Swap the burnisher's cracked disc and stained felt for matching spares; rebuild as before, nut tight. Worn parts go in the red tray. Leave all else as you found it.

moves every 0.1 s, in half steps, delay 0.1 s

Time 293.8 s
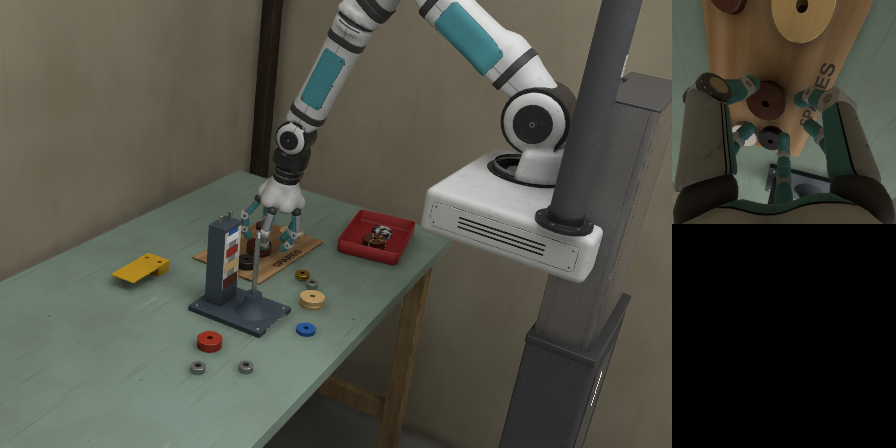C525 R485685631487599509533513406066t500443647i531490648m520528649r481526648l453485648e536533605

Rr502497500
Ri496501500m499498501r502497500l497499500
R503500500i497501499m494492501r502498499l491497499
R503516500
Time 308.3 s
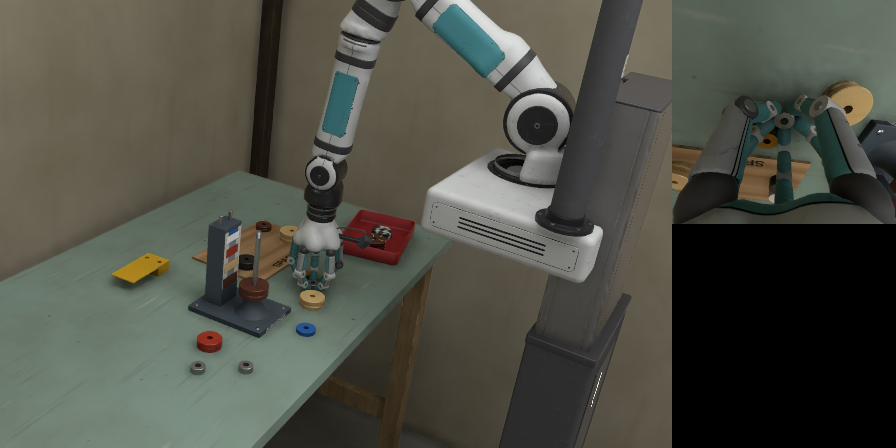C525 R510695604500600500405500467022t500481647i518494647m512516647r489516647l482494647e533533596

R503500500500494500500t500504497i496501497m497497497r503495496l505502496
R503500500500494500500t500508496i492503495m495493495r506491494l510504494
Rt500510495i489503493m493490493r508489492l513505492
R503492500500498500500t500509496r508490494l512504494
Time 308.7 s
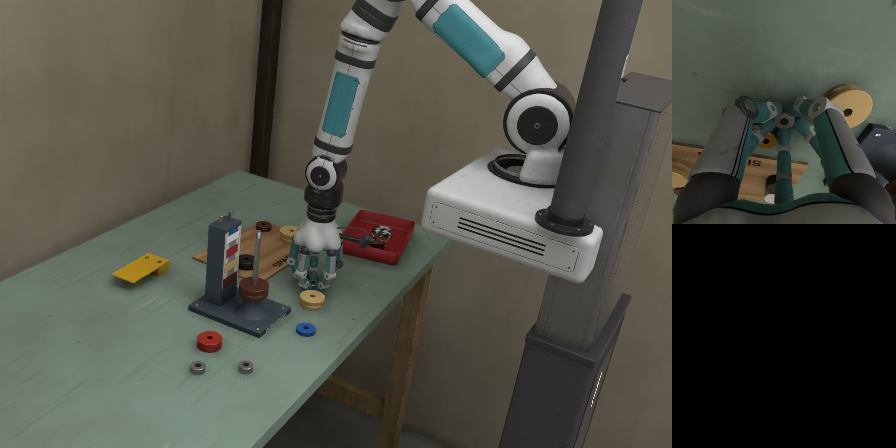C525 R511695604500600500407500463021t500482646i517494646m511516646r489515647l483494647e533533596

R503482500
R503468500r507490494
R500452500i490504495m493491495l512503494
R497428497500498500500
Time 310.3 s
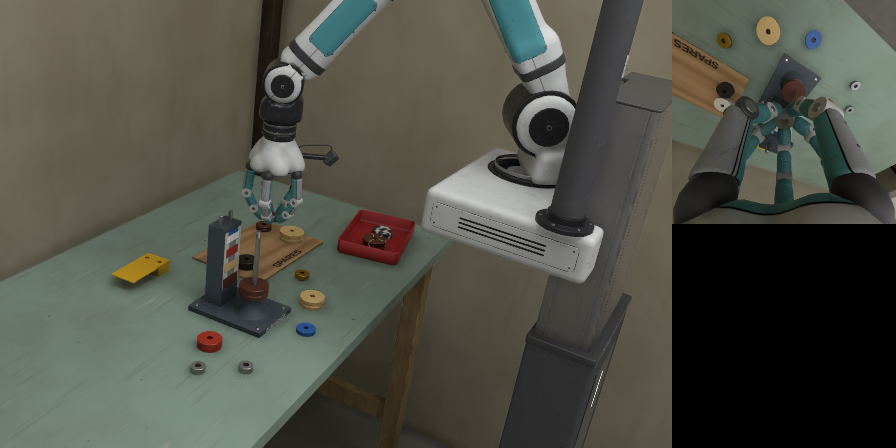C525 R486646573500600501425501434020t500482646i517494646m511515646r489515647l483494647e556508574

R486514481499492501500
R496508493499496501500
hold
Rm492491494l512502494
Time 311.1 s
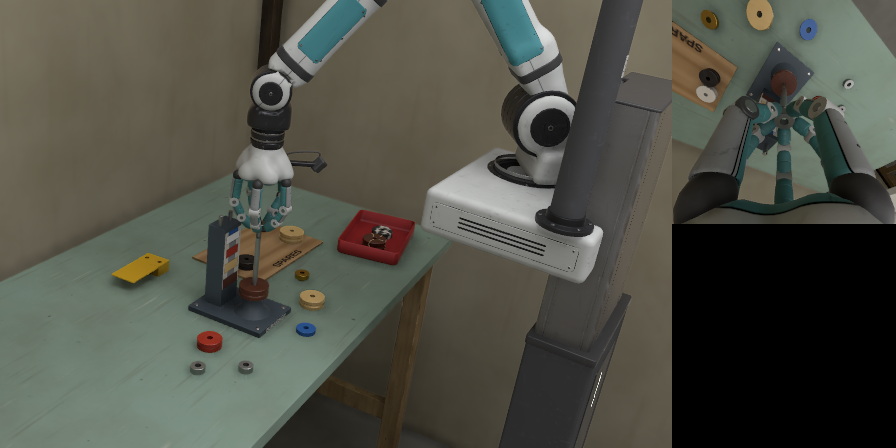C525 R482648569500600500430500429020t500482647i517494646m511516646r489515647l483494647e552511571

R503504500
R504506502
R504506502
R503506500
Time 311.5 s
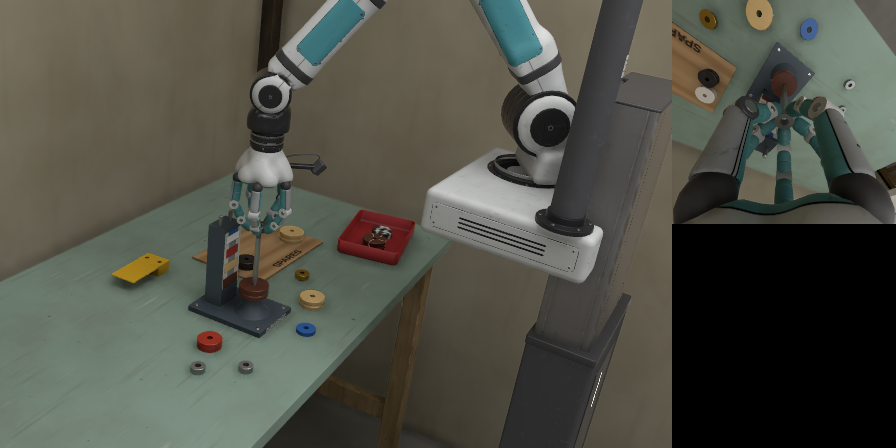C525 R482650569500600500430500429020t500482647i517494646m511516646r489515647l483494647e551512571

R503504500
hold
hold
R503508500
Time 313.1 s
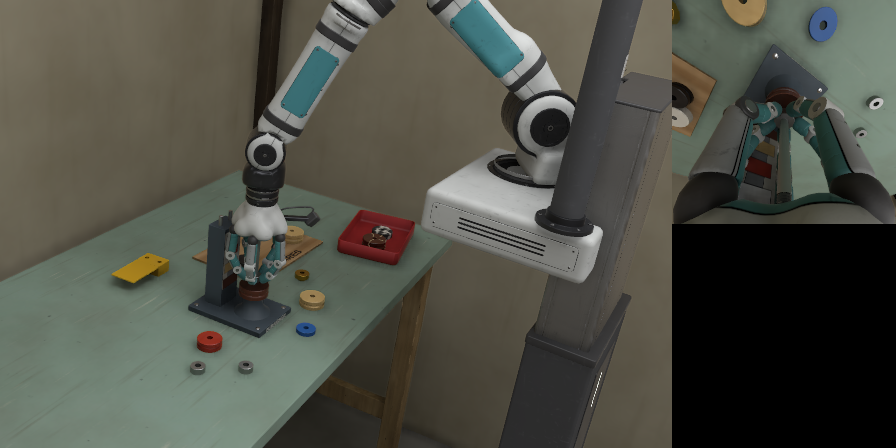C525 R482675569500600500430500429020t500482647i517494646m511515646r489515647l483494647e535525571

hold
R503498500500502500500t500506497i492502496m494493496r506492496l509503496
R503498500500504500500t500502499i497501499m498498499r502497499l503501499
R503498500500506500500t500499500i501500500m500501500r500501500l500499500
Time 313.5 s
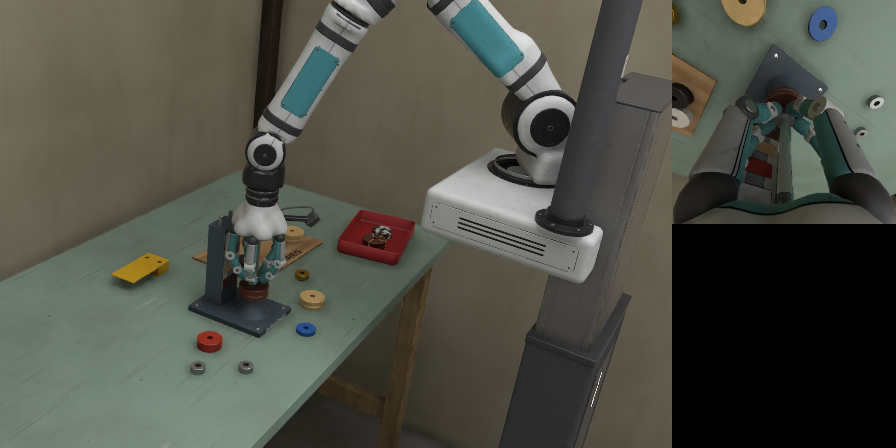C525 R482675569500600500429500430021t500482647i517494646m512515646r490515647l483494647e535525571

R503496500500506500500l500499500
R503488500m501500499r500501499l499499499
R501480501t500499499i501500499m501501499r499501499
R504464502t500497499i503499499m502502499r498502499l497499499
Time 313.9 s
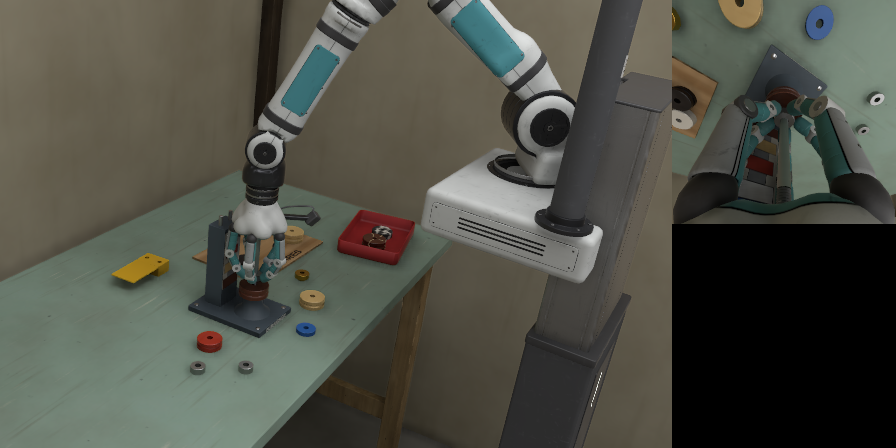C525 R482674569500600500427500432024t500480647i519494647m513516646r489517647l481493647e536525571

R504448502t500492500i507498500m504506500r496505500l493498500
R503432500t500490500i510497500m505508500r494507500l491497500
R503420500t500489501i511497501m506510501r493509501l489497501
R503414500t500489500i511496500m507510501r492510500l489497500
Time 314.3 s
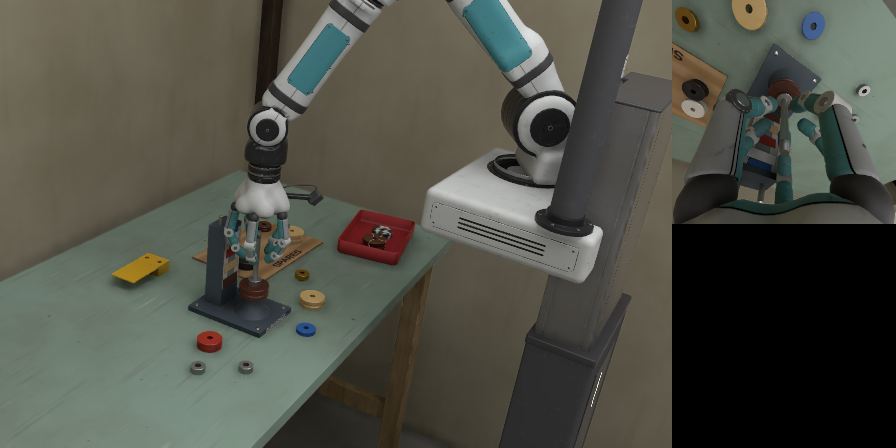C525 R482662569500600500427500432038t500472646i526491646m516522646r485522646l475491646e542519571

R507418505t500491500i510497500m506509500r494509500l490497500
R529432517500498500500i506498500m504505500
R555450531500496500500r498503500
R576480543500496500500
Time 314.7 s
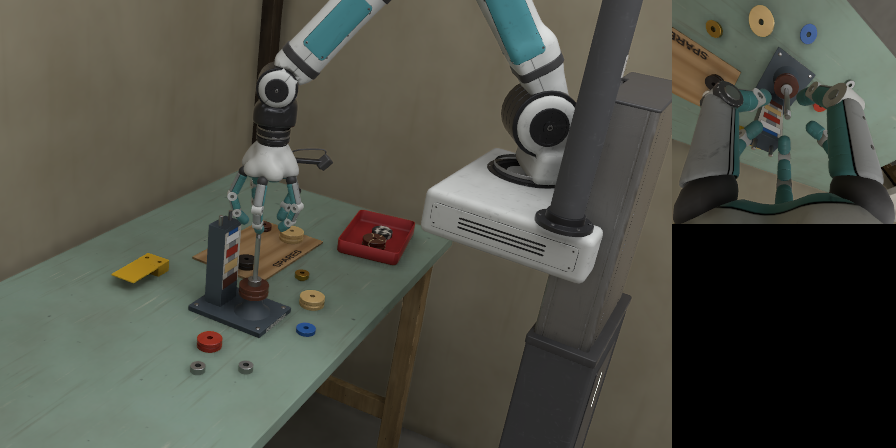C525 R486646571499600500427500431060t500462647i536488646m523531646r478531646l464488646e554510572

R584510546499496499500
R577542541499496499500
R565566536
R549582528
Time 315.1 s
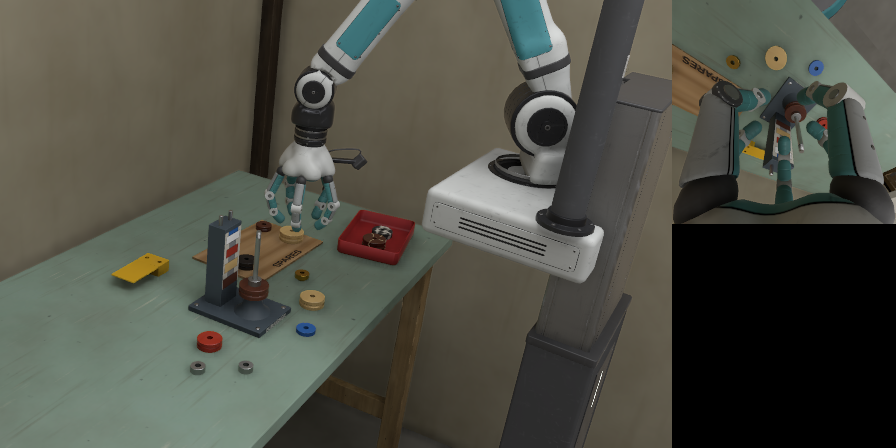C525 R502650581500600499429499429061t500461647i536488646m523531646r478531646l463488647e563505576

R538590522
R527596516
R521596511
R514588506
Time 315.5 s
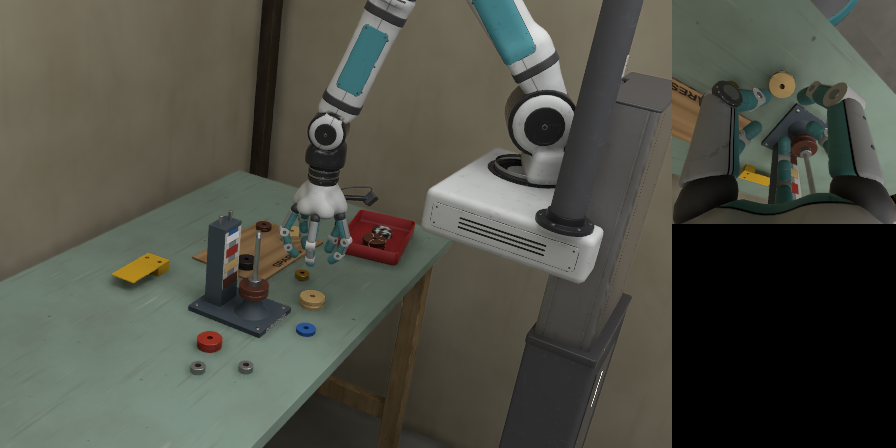C525 R509671585500600499430500429061t500461647i536488646m523531646r478531646l463488647e550513580

R508578503501500501500
R504556502
R504532502
R503512500
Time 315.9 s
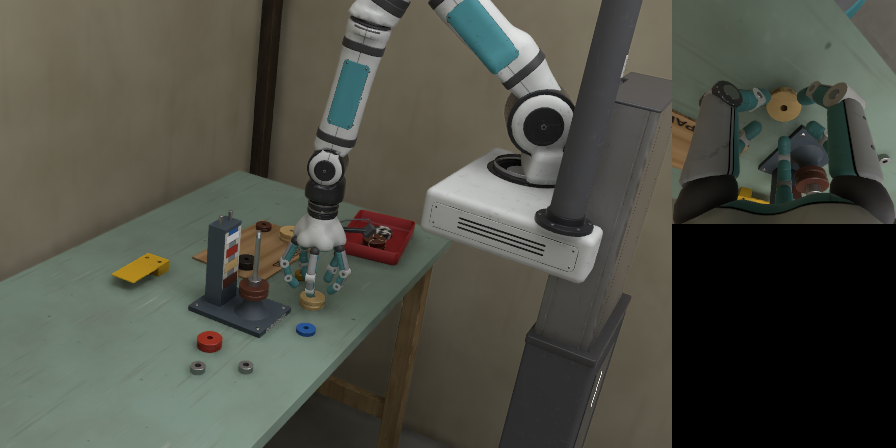C525 R510686586500600500429500429061t500461647i536488646m523531646r478531646l463488647e537524582

hold
hold
hold
hold
R503514500t500501500i499500500m499499500r500499500l501501500
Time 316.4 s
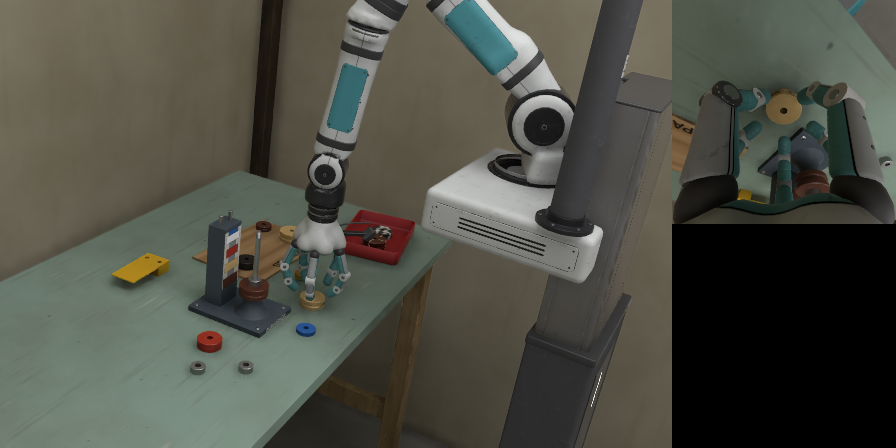C525 R511687586500600500429500429061t500461647i536488646m523531646r478531646l463488647e536526582

R503530500t500505498i494502498m496495498r504494498l507502498
R501534501t500501500i499500500m499500500r500499500l501501500
R501528501t500503499i496501499m498497499r502497499l504501499
R503516500t500498501i502499501m501501501r498502501l498499501
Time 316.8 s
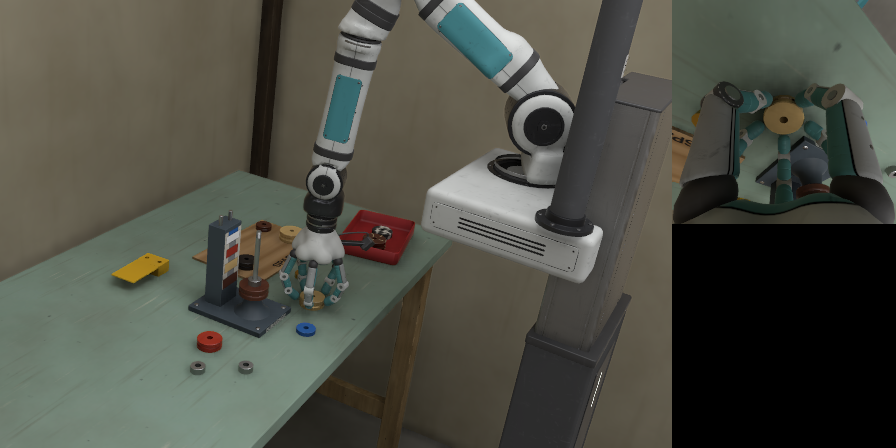C525 R510693586500600500430500429055t500464646i533489646m521529646r479529646l467489646e532530583

Rm501501501
hold
hold
R501498501500502500500t500503500i497501500m498498500r502498500l503501500
R501498501500504500500t500507500i494502500m496495500r504495500l506502500
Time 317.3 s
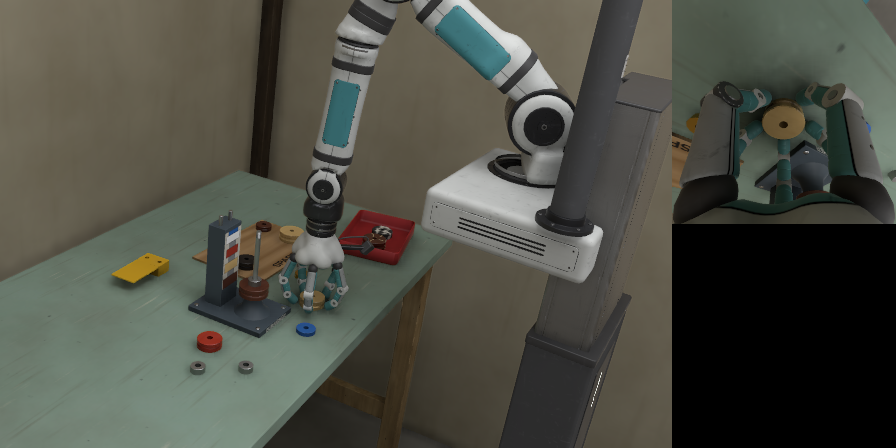C525 R511695586500600500430500429058t500463646i535488646m522530647r478530646l465488646e530532583

R503498500500506500500t500510500i491503500m494492500r506492500l509503500
R503498500500506500500t500505500i496502500m497496500r503496500l505502500
R503498500500506500500t500501499i499501499m499499499r501499499l501501499
R503498500500506500500t500503498i495502497m496495497r503495497l506502497
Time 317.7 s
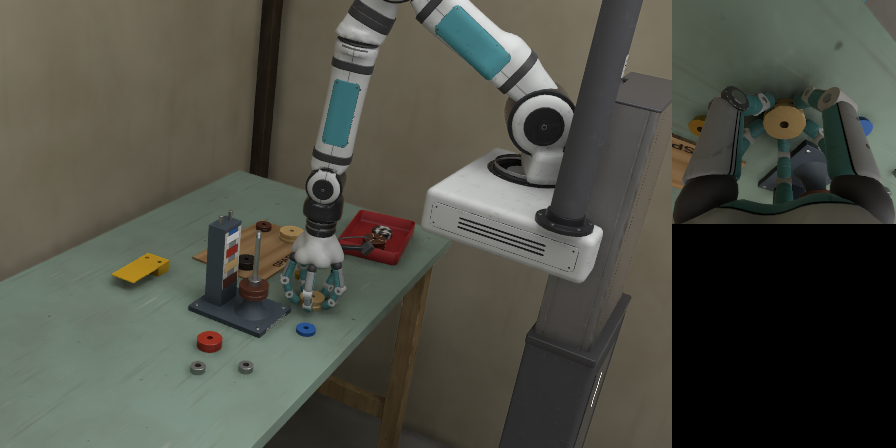C525 R511695586500600500427500432048t500469647i530490647m519526647r481526647l470490647e530532583

Rt500507497i491503496m494491496r506492496l510503496
R501494501500504500500m494492496l509503496
R501478501t500506498
R503456500r505493497
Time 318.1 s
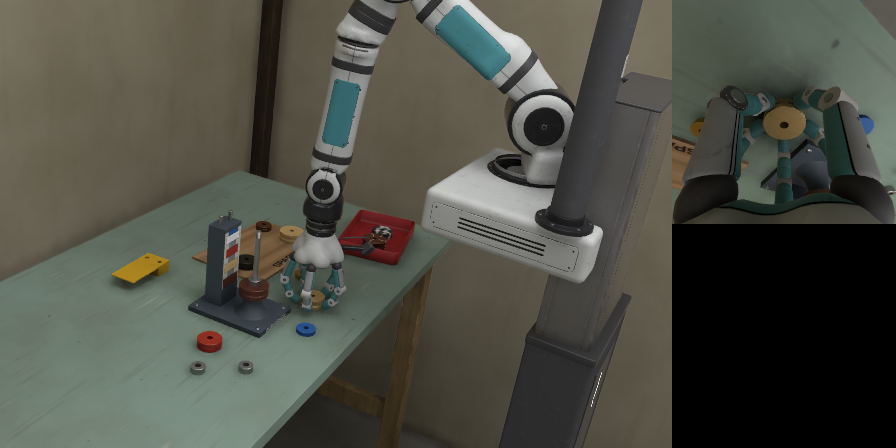C525 R511694586500600500424500435047t500469646i530490646m518526646r481526646l470490646e531532583

R503430500
R499410499
R496402496
R492400494500498500500
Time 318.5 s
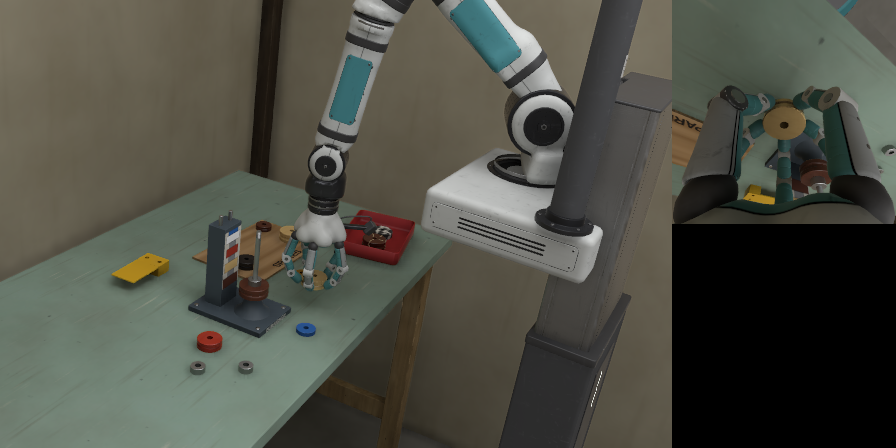C525 R510680586500600500424500435047t500469646i530490646m518526646r481526646l471490646e541520581

R485400492500496500500
R475402487500496500500
R466410480500494500500
R453420472500492500500
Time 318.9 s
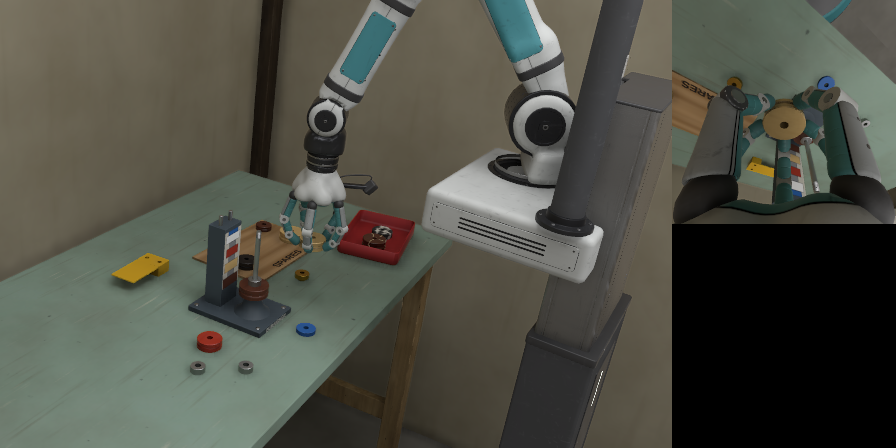C525 R506656583500600500426500433047t500469646i530490646m518526646r481526646l471490646e561506577

R435440464499492499500
R423464456499494499500
R423486456
R434500462
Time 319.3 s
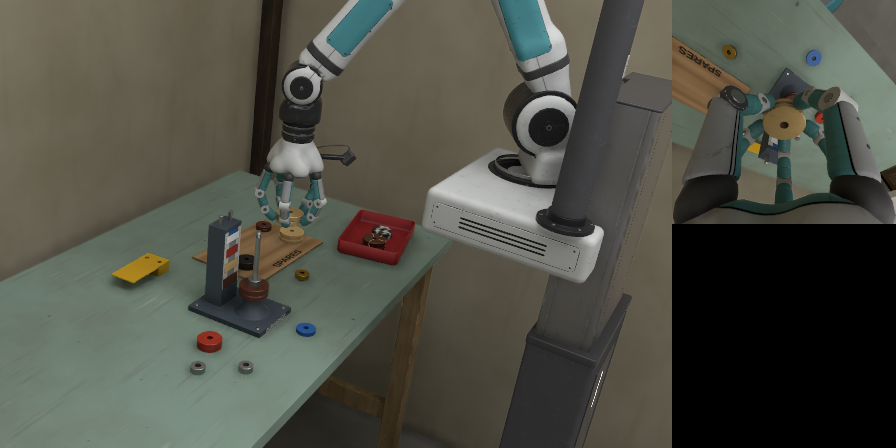C525 R493646575500600500429500429047t500469646i530490646m518526646r481526646l471490646e560506574

R457510476
R478512487
R493506495
hold
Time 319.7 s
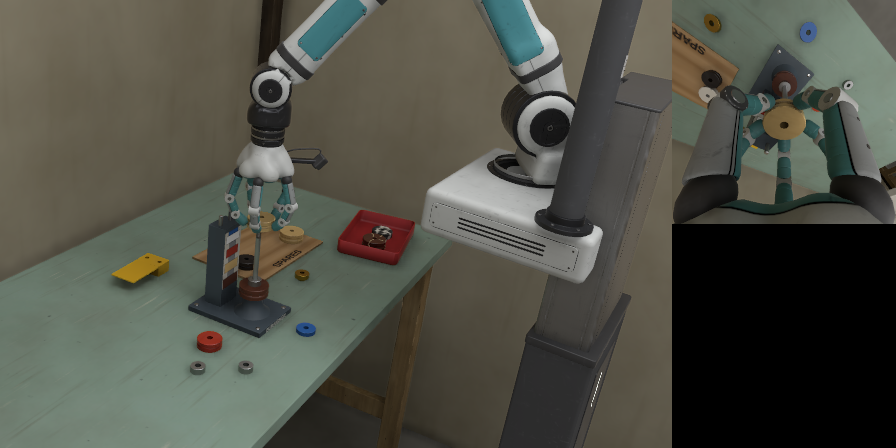C525 R482647569501600500429501429047t500469646i530490646m518526646r481526646l471490646e552511572

R504498502
hold
hold
hold
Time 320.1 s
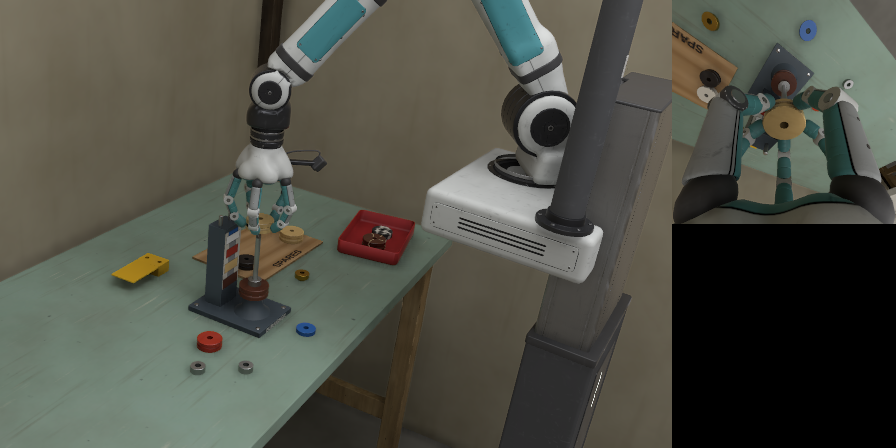C525 R482648569500600500429500429047t500469646i530490646m518526646r481526646l471490646e552511572

R503500500
R503502500
R503504500
R503506500i492502497m495493497l508503497
R503506500
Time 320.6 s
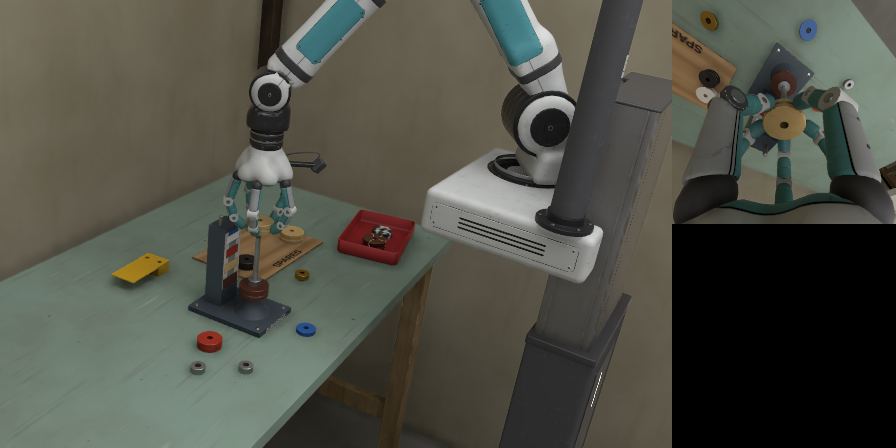C525 R482649569500600500429500429047t500469646i530490646m518526646r481526646l471490646e552511571

R503506500
R503504500
hold
hold
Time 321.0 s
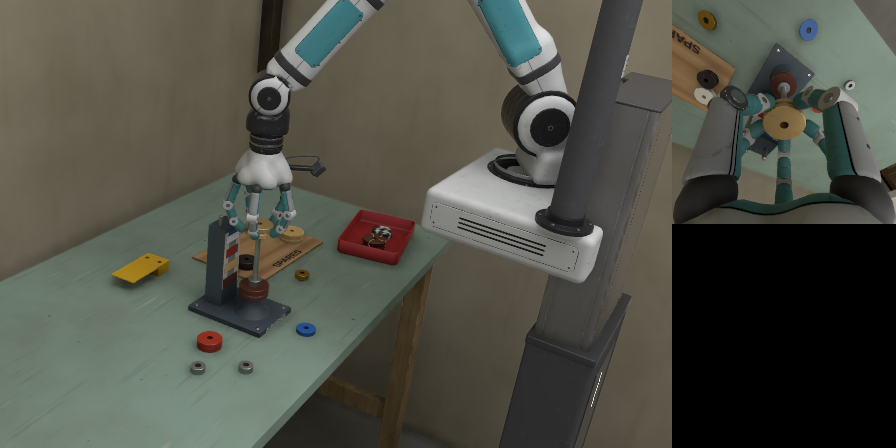C525 R482650569500600500429500429047t500469646i530490646m518526646r481526646l470490646e551512571

hold
R503508503
R503522503
R503540500
R503554500
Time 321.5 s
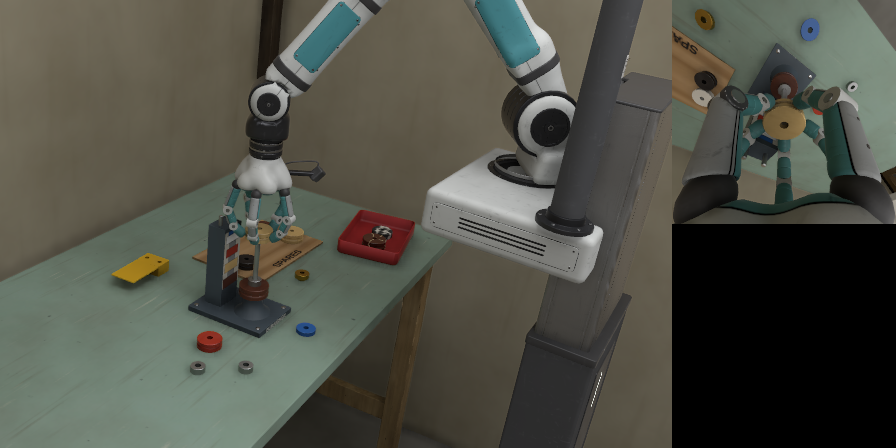C525 R482654569500600500429500429047t500469646i530490646m518526646r481526646l470490646e549513571

R503562500
R503562500
R503556500
R503546500
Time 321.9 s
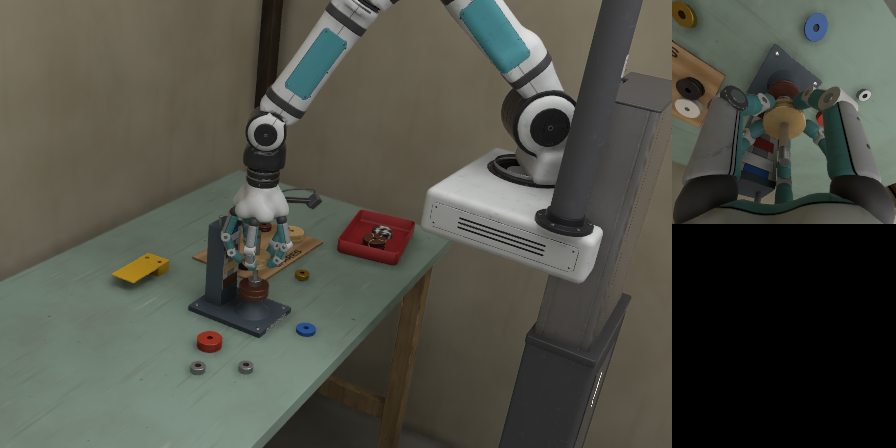C525 R482668569501600500429501429047t500469646i530490646m518526646r481526646l470490646e541520571

R503532500
R503518500
hold
hold
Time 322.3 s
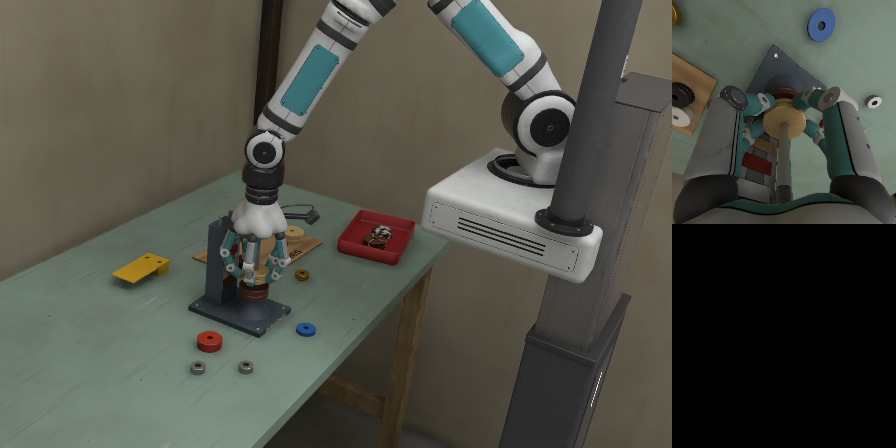C525 R482674569500600500429500429047t500469646i530490646m518525646r481526646l470490646e536525571

hold
Rt500505498i494501498m496495498r503494498l506502498
R501498501500504500500t500502499i498500499m499498499r501498499l502501499
R501498501500506500500t500499500i501500500m500501500r500501500l499500500
R504496502500506500500r500501500
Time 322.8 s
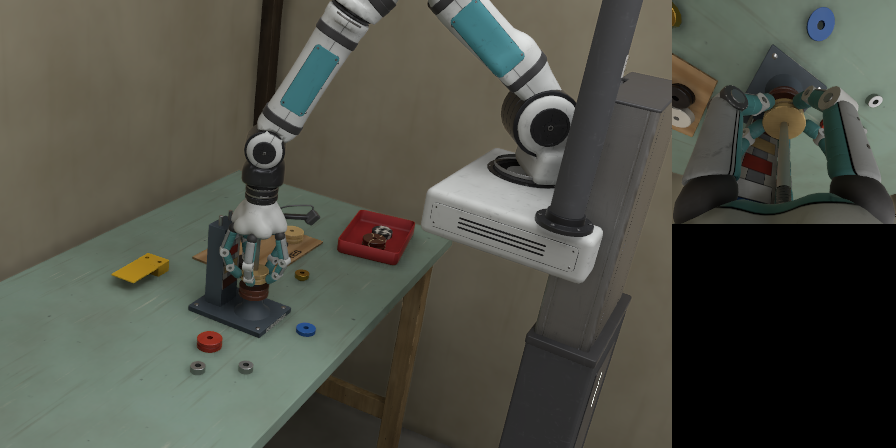C525 R482674569500600500428500431048t500469646i530490646m519526646r481526646l470490646e536525571

R503484500t500499500i501500500m500501500r499501500l499500500
R503468500t500499500m501501500
R504440502t500497500i503499500m502502500r497502500l497499500
R501416501t500497500m502502500r497502500l497499500
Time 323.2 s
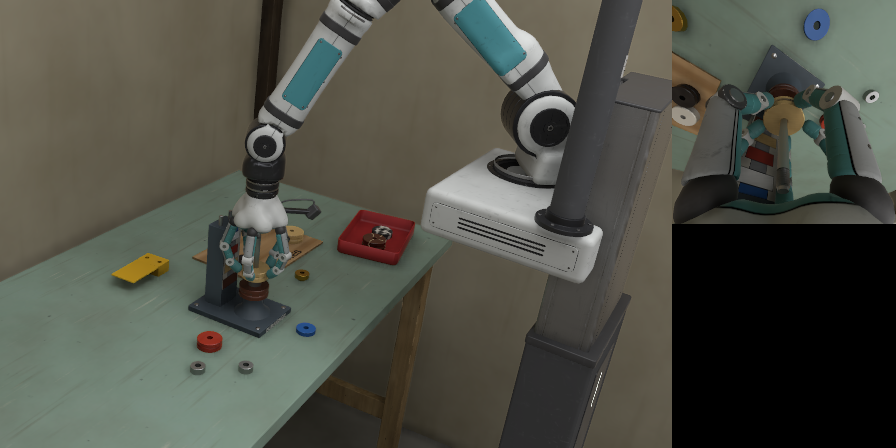C525 R482670569501600500427501432051t500467647i531489646m520527646r481528646l468490646e538523571

R501400501r496503500
R503396495
R505414466500498500500t500499500i501500500r499500500
R505446434500496500500m501501500r501499500
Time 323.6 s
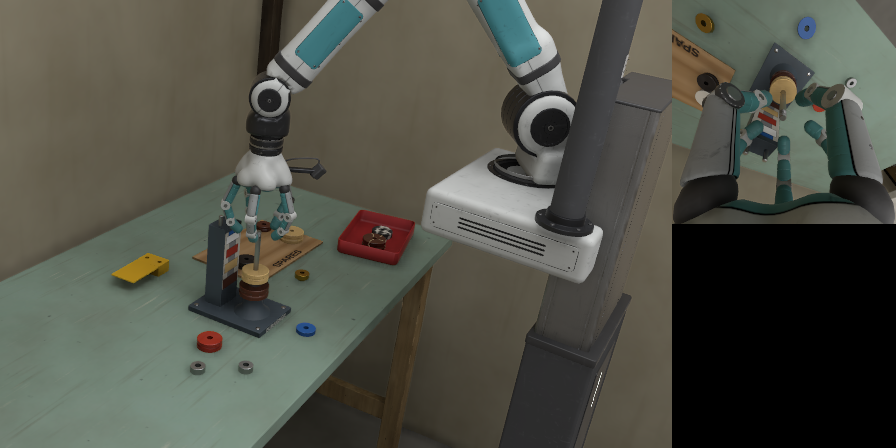C525 R482648568500600500427500432057t500464647i534489646m521529647r477531646l466489647e550512571

R505488410500494500500t500499500i501500500r501499500l499500500
R506524401
R505552410
R506570420499498501500
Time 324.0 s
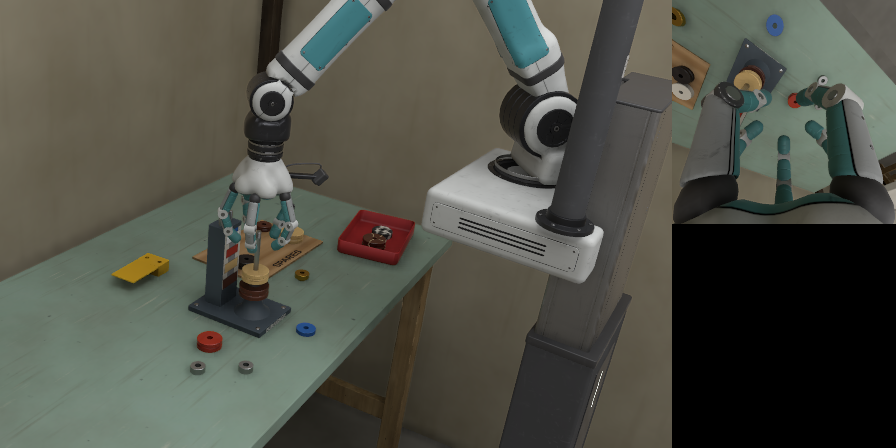C525 R483650546500600501429501430058t500463647i535489646m522530647r478530646l465489647e551513561

R506580425
R504582429
R505586437
R504590448
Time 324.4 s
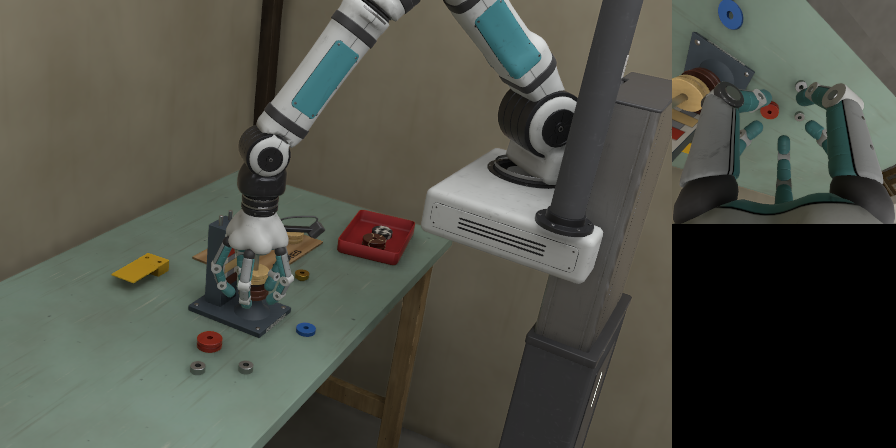C525 R483666531500600501429500429058t500463647i535489646m522530647r478530646l465489647e543521553

R505590463
R504584478
R502562490
R502538496
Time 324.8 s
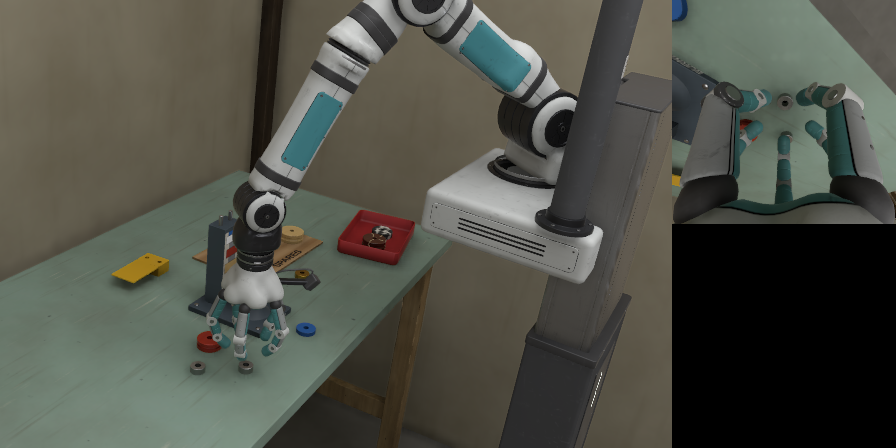C525 R484686524500600501429500429058t500463647i535489646m522530647r478530646l465489647e534534545

R503516500
hold
hold
hold
hold
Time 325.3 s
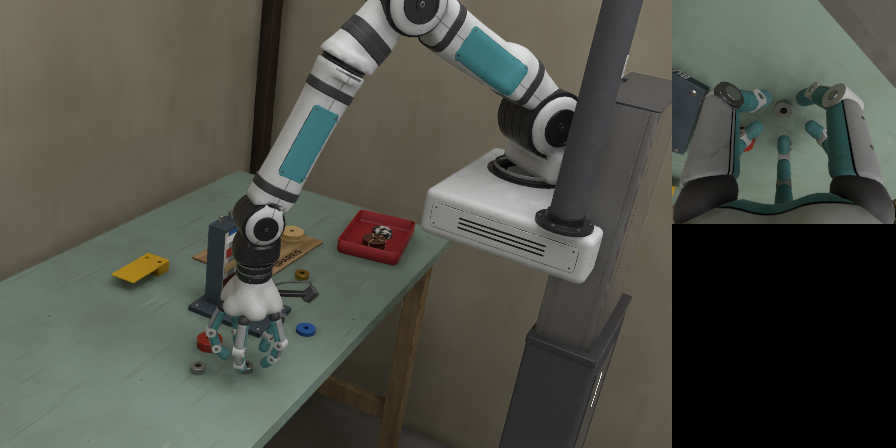C525 R484689524500600500429500429058t500463647i535489646m522530647r478530646l465489647e531538544

R501512501t500503500i497501500m498497500r502498500l503501500
R503524503t500507500i494502500m496494500r504495500l507502500
R503526503t500510500i491503500m494492500r506493500l510503500
R503520500r505494500
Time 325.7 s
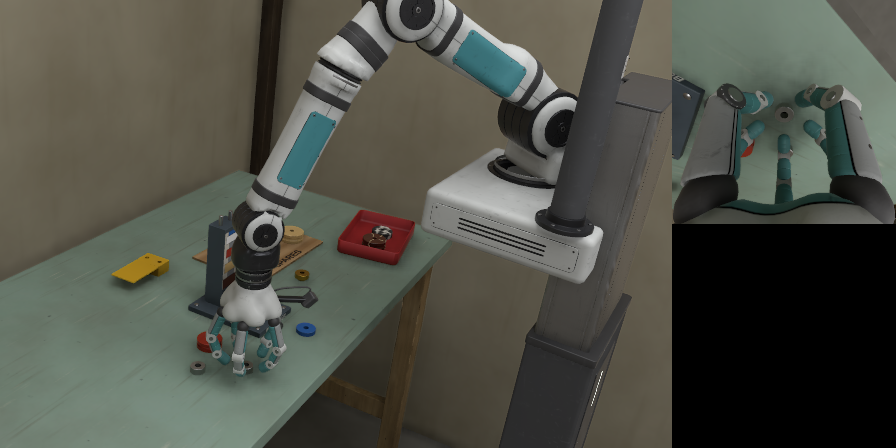C525 R484693524500600500429500429050t500467647i532490646m520527647r480527646l468490647e530540544

R503510500t500504498i494502498m496495498r503495498l506502498
R503502500t500501500i499500500m499499500r500499500l501500500
Rt500503500i498501500m498498500r501498500l503501500
Rt500501500i498501500m498498499r501498500l503501499
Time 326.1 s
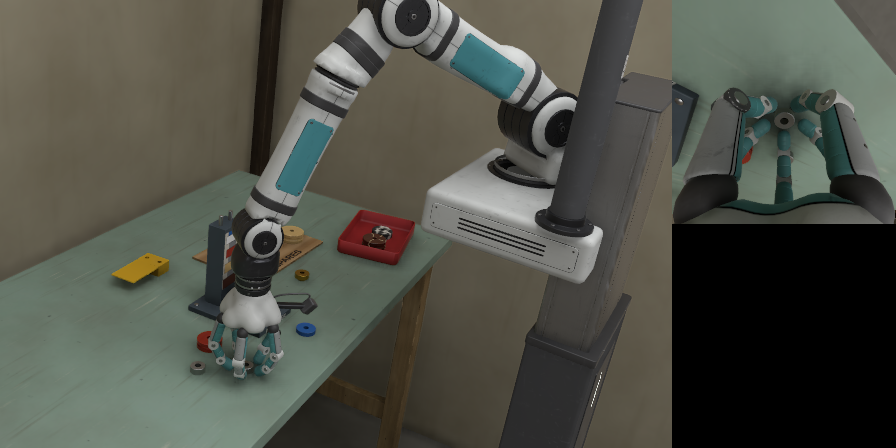C525 R484695524500600500429500429038t500473646i526492646m516522646r484522646l475492646e529543543

Rt500507497i490504496m493491495r507491496l511504495
Rt500501500i499500500m499499500r501499500l501501500
R503498500500502500500t500504501i497501501m498498501r502498501l502501501
R501498501500504500500t500505502i497501503m498497503r502498503l503501503
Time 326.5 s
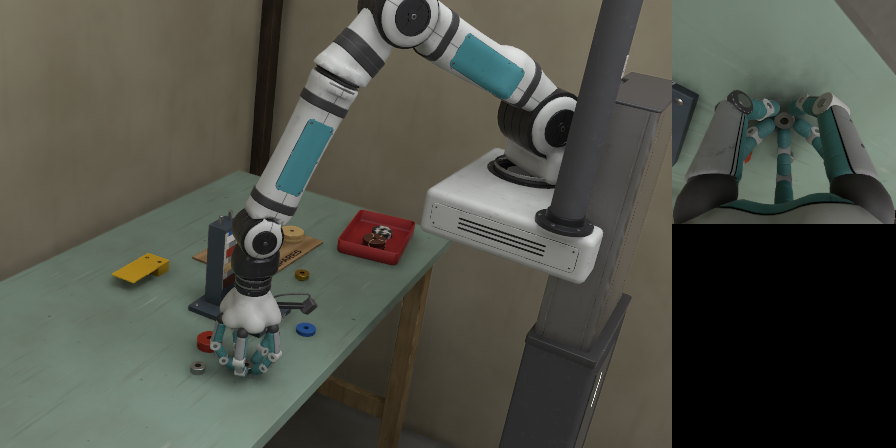C525 R484695524500600500429500429027t500477645i521493645m512517644r487518644l480494644e529543543

R501498501500506500500t500509501i492502501m495493501r504494501l508502501
R503498500500506500500t500501499i498501499m499498499r501498499l502500499
R503498500500506500500t500503497i494502496m497495496r503495496l505501496
R503500500500506500500t500506495i490503493m494491493r506492494l509503493
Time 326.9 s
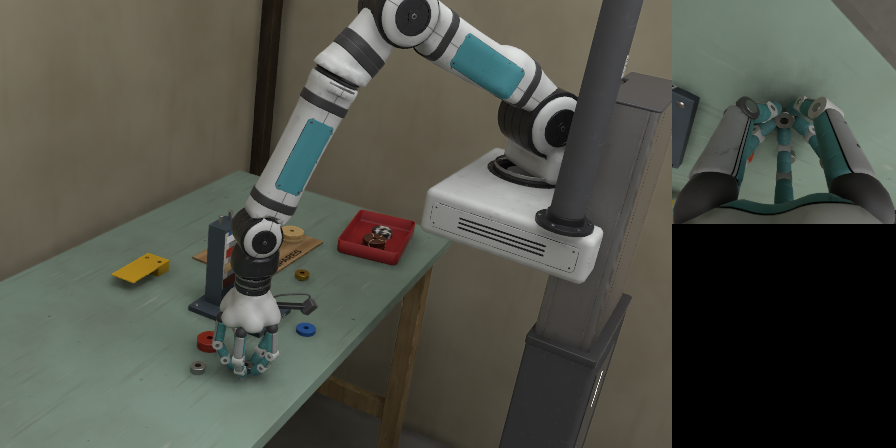C525 R484695524500600500426500432023t500481647i519494647m511516647r488516647l482494647e529543543

R501498501500504500500r505493495
R501496501500504500500i491503495m495492495r505494496
R503490500i492503496l508503496
R503484500
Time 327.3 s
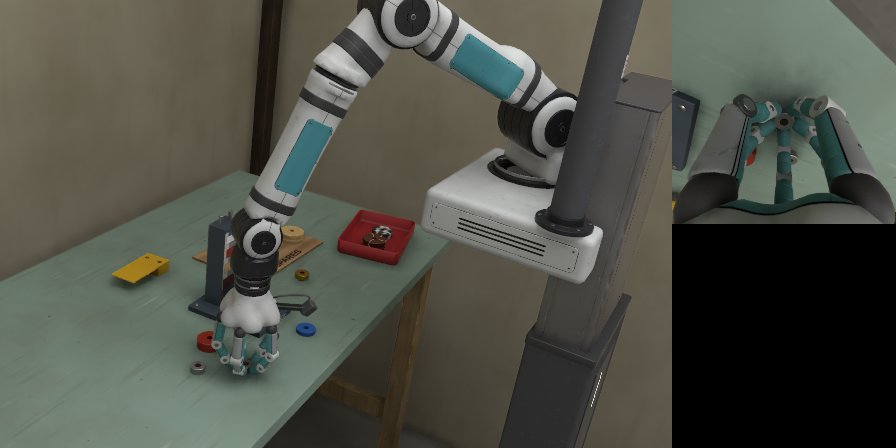C525 R484695524500600500424500435020t500482645i518494645m510515645r489515645l483494645e529542543

R503472500r504494497
R503454503
R504428507
R502408514
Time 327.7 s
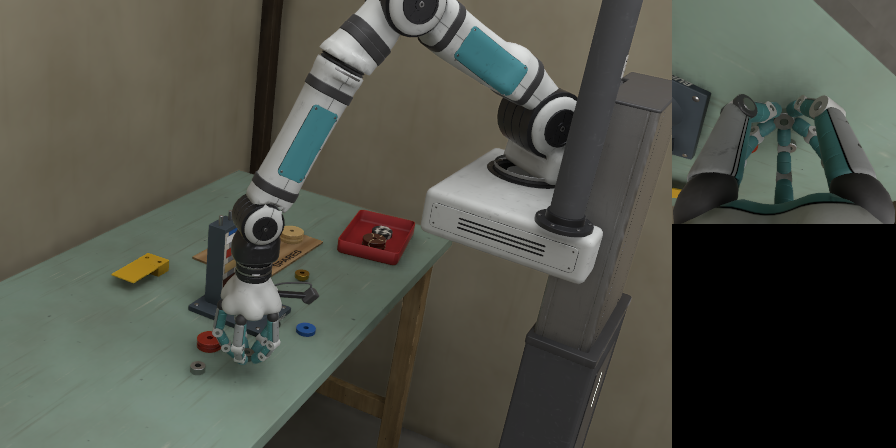C525 R484687524500600500424500435020t500482645i518494645m510515645r489515645l483494645e531538544

R501400528500498500500
R502402541500496500500
R501410555500496500500
R499418565500494500500
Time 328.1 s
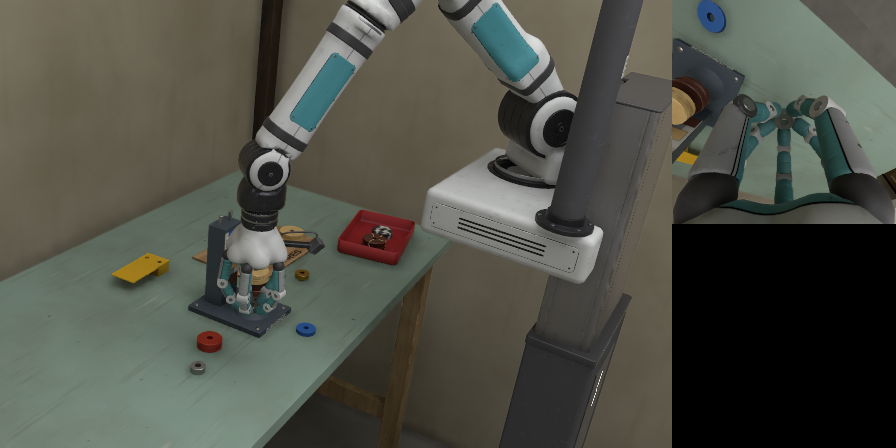C525 R484666531499600500425499433020t500482645i518494645m510515645r489515645l483494645e541524551

R499422574501494499500
R500426578501494499500
R498438585500494500500
R499454592500496500500
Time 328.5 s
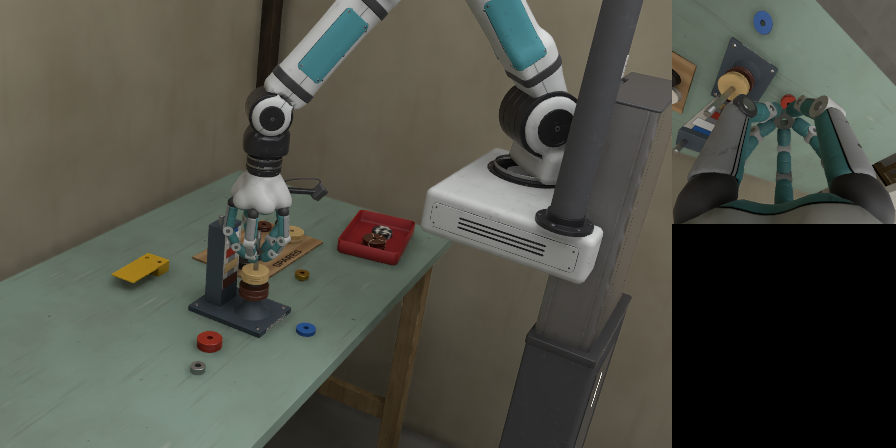C525 R483650548500600500428499430020t500482645i518494645m510515645r489515645l483494645e550513561

R499476592
R500494584
R501508558
R503512530
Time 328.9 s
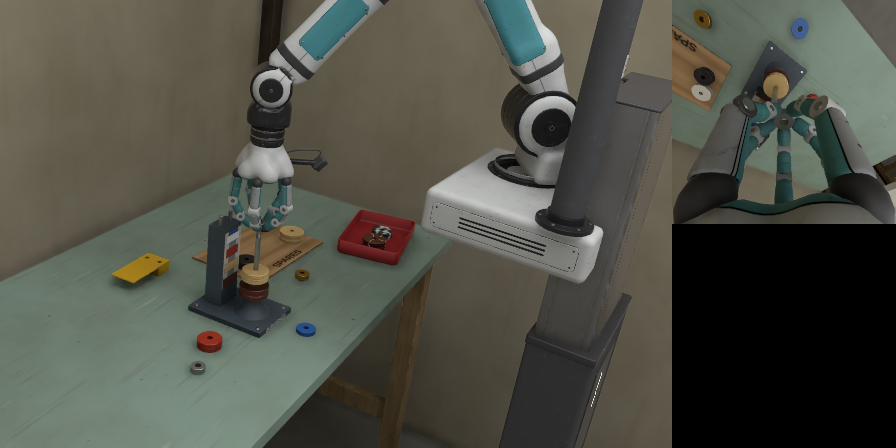C525 R482646567500600499429499429020t500482645i518494645m510515645r489515645l483494645e554510570

R502508511
R503502503
hold
hold
hold
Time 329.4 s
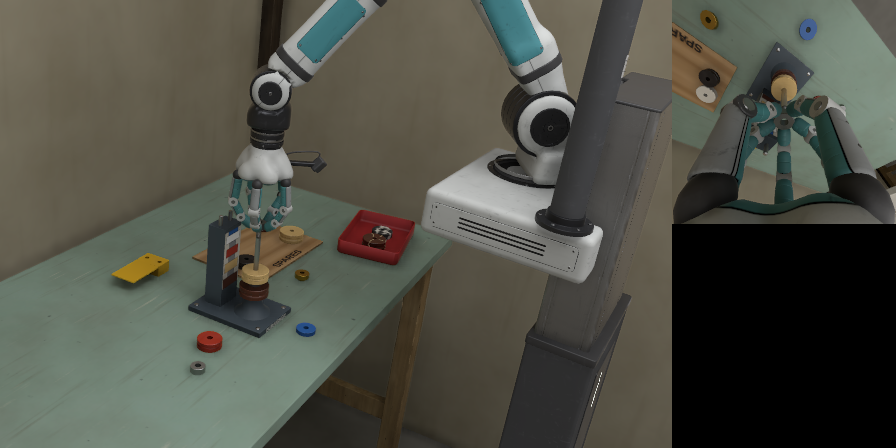C525 R482648569500600500429500429020t500482645i518494645m510515645r489515645l483494645e552511572

R503500500
R503502500
R503506500i491502496m496492496l508504496
R503506500
R503506500
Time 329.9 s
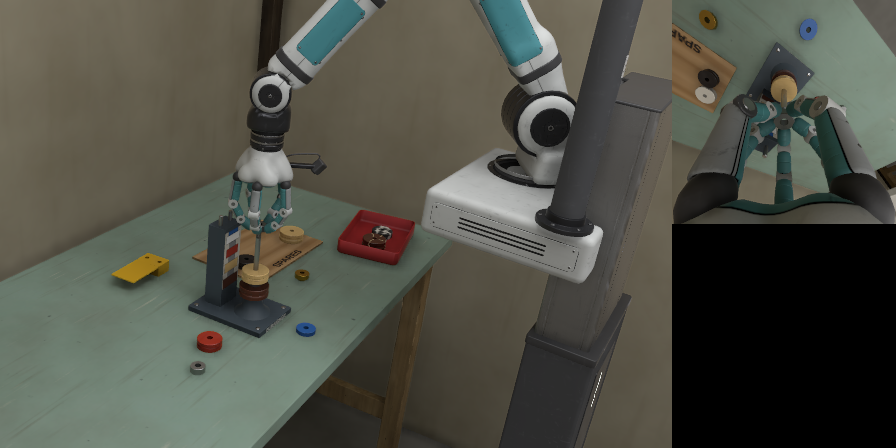C525 R482649569500600500429500429021t500482645i518494646m511515645r489515645l483494645e551512571

R503506500
R503504500
hold
hold
